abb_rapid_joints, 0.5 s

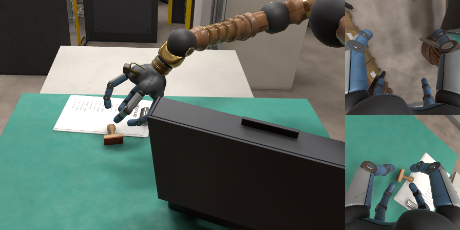R joints 26 60 -74 73 35 -61 145, 965 -93 127, 62 12 -78, -8 -97 -21, 65, tips 0 -43 179, 42 0 179, 0 42 179, -43 0 179. L joints -7 92 90 123 -87 -93 2, 420 613 278, 10 -3 -99, 47 -88 7, 195, tips 0 110 179, 110 0 179, 0 -110 179, -110 0 179. Torso joints 403. Camera 885 917 814, -6 -82 -56, -100 4 5
T_ROB_R: MoveAbsJ [25.5,59.8,-73.7,72.7,34.8,-61.1,144.8], vmax, fine, tool0;
T_ROB_R: g_MoveTo 65.5;
T_ROB_R: Set_thumb [0.0,-42.8,178.9];
T_ROB_R: Set_index [42.2,0.1,178.7];
T_ROB_R: Set_middle [0.1,42.3,178.7];
T_ROB_R: Set_ring [-42.6,0.0,178.8];
T_ROB_L: MoveAbsJ [-6.6,92.0,90.4,122.6,-86.8,-92.7,2.5], vmax, fine, tool0;
T_ROB_L: g_MoveTo 195.4;
T_ROB_L: Set_thumb [0.0,109.8,178.8];
T_ROB_L: Set_index [109.9,0.0,178.8];
T_ROB_L: Set_middle [0.0,-109.9,178.8];
T_ROB_L: Set_ring [-109.9,0.0,178.8];
Set_torso [402.6];

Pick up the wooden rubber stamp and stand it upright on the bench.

T_ROB_R: MoveAbsJ [21.6,63.0,-67.6,60.1,46.6,-66.7,147.4], vmax, fine, tool0;
T_ROB_R: g_MoveTo 66.0;
T_ROB_R: Set_thumb [0.0,-42.7,178.7];
T_ROB_R: Set_index [42.7,0.1,178.4];
T_ROB_R: Set_middle [0.1,42.8,178.4];
T_ROB_R: Set_ring [-42.9,0.0,178.8];
